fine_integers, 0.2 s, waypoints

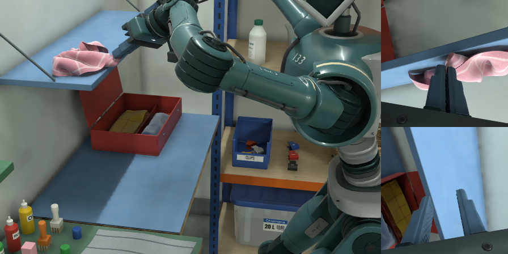R 544 -153 438, 82 1 -58, 58 0 82, 32. L 557 63 413, 79 -14 -60, 41 84 35, 2. Base. Camera 151 1265 799, 17 -89 -42, -98 -19 0
54403,-15254,43847,16429,16547,8531,3154,55695,6321,41302,6791,21142,1509,167,0,0,0

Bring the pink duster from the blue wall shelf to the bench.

54355,-14948,43859,16426,16548,8533,3154,55426,6682,41745,5266,21612,722,0,0,8,0
